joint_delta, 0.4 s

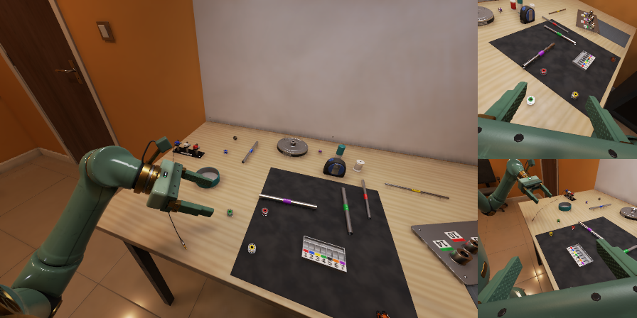R joints 16 42 22 142 -101 94 -65, 372 -188 216, 27 90 -35, 96 -21 19, 110. L joints 10 36 24 136 -126 101 -56, 431 250 140, 50 -70 -51, -81 -59 2, 87. Torso joints 224. Base. Camera 194 40 471, 72 37 -59, 46 -89 0

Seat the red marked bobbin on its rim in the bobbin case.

R499499500499500500498500 L599441280450284439600469 B500500500
